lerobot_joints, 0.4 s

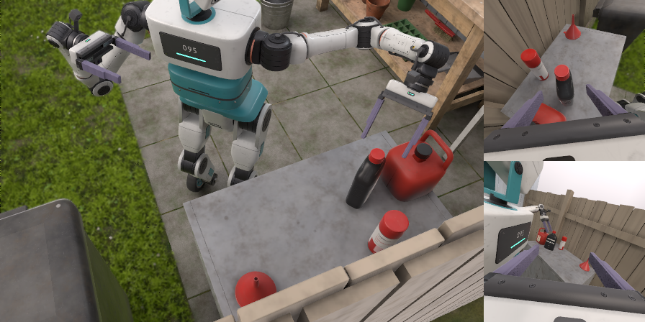R joints 28 29 19 136 -62 84 -24, 296 -105 333, 7 99 -7, 98 -6 20, 128. L joints 97 135 -69 98 -63 90 -44, 197 624 209, 62 -13 -78, -20 -98 0, 110. Torso joints 370. Camera 948 532 1121, -50 -23 -83, -39 92 -2
{"right_j1.pos": 27.8, "right_j2.pos": 28.7, "right_j3.pos": 19.2, "right_j4.pos": 136.5, "right_j5.pos": -62.0, "right_j6.pos": 84.4, "right_j7.pos": -23.9, "right_grip.pos": 100, "left_j1.pos": 97.4, "left_j2.pos": 135.3, "left_j3.pos": -68.7, "left_j4.pos": 97.5, "left_j5.pos": -62.8, "left_j6.pos": 89.9, "left_j7.pos": -43.7, "left_grip.pos": 86, "t1.pos": 369.7}

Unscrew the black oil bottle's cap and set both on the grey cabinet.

{"right_j1.pos": 27.7, "right_j2.pos": 28.6, "right_j3.pos": 19.2, "right_j4.pos": 136.5, "right_j5.pos": -62.0, "right_j6.pos": 84.4, "right_j7.pos": -24.0, "right_grip.pos": 100, "left_j1.pos": 103.1, "left_j2.pos": 135.0, "left_j3.pos": -83.9, "left_j4.pos": 101.7, "left_j5.pos": -67.8, "left_j6.pos": 79.8, "left_j7.pos": -46.0, "left_grip.pos": 86, "t1.pos": 370.0}
